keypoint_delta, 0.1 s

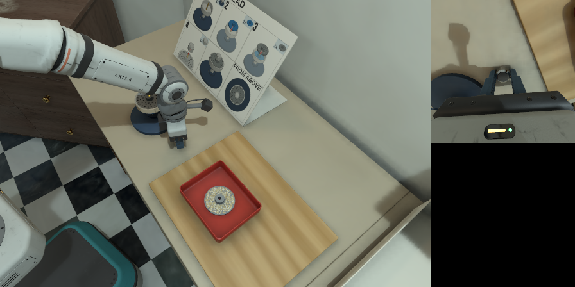R -103 692 473, 0 100 0, 20 0 -98, 28. Camera 709, 1 83 55, 100 -1 0

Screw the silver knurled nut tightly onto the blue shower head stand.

R500494500506500473495500528
